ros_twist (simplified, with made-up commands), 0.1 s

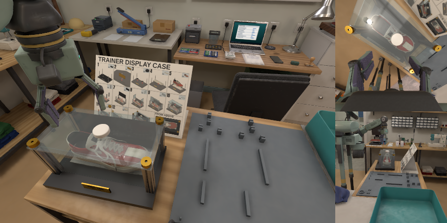R 481 256 293, 1 0 -100, 56 -83 1, 90. Base. Head 9 41. Camera 239 12 533, 74 11 -66, 15 -99 0

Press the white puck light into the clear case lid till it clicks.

finished: true
